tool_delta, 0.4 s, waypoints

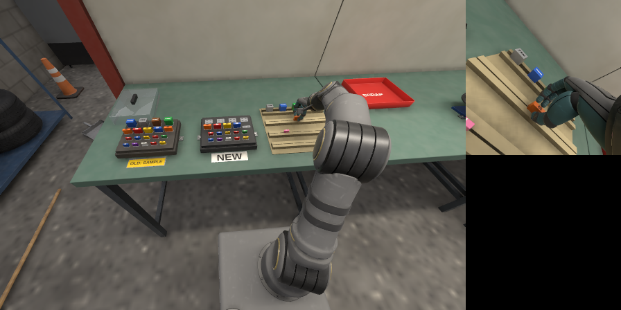R 274 470 582, 0 99 10, -9 -10 99, 18, tips 12 24 104, 20 54 105, 5 55 105. Base. Camera 505, 0 78 62, 100 0 0

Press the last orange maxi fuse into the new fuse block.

R500500501500500500492t500504500i500496500m500495500 B501500500
